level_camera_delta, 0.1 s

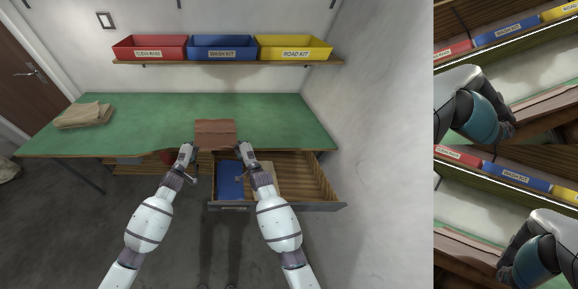R 114 642 536, -28 64 71, 0 -74 67, 0, tips 22 46 154, 29 62 154, 9 62 155. L -122 645 534, 27 62 74, 0 76 -65, 0, tips 22 -48 153, 31 -62 155, 7 -61 153. Base. Head 0 49. Camera 1464, 0 75 66, 100 0 0

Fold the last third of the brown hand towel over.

R500500500500500500501t503535484i500480490m498487493 L500500500500500500500t504468486i497524489m500508496 B500500500
